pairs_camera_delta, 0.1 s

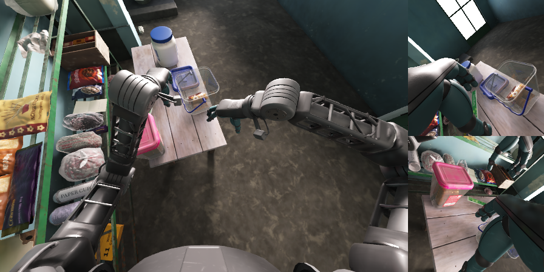R 73 -44 506, 0 36 93, -88 -44 17, 96, tips 15 -12 123, 24 106 124, 7 106 126, -10 40 67. L -128 -158 492, 0 16 99, 0 99 -16, 74, tips 15 -2 124, 21 -91 126, 4 -91 125, -13 -92 122. Base. Head 0 69. Camera 1311, 0 -36 -93

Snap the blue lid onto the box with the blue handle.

R: position x=+0 y=-2 z=+0 thumb thumb_x=+0 thumb_y=+0 thumb_z=+0 index index_x=+0 index_y=+0 index_z=+0 middle middle_x=+0 middle_y=-1 middle_z=+0 ring ring_x=+0 ring_y=+0 ring_z=+0 | L: position x=+0 y=-2 z=+0 thumb thumb_x=+0 thumb_y=+0 thumb_z=+1 index index_x=+0 index_y=+0 index_z=+0 middle middle_x=+0 middle_y=+0 middle_z=+1 ring ring_x=+0 ring_y=+0 ring_z=+0 | base forward=+27 left=+9 turn_left=-0.4
